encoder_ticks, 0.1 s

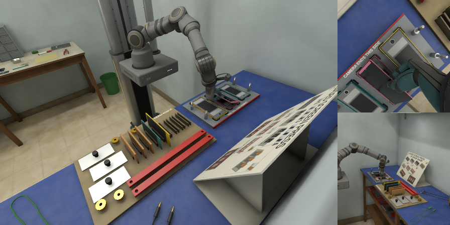R joints 141 -68 121 79 77 78 60, 553 130 829, 1 84 -54, -5 -54 -84, 0, tips 12 34 104, 20 44 106, 5 45 105. Torso joints 523. Base. Camera 945 -419 1288, -64 41 -64, 60 80 -9
3650,1279,3427,2945,2928,2936,2730,0,12,34,104,20,44,106,5,45,105,523,0,0,2048

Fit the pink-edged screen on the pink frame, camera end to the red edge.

3650,1279,3427,2945,2929,2936,2730,1,12,30,104,20,43,106,5,44,105,523,0,0,2048
